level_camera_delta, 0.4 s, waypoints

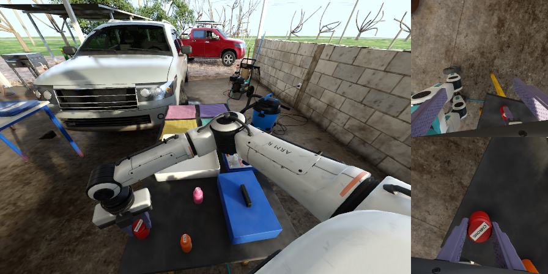R -220 521 183, 0 100 0, 92 0 40, 43. L -401 234 -21, 0 100 0, -48 0 88, 128. Base. Head -29 37. Camera 572, 0 61 80, 100 0 0

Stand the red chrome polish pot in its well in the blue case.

R520410512500500500493 L500500500500500500500 B500500500 E500501
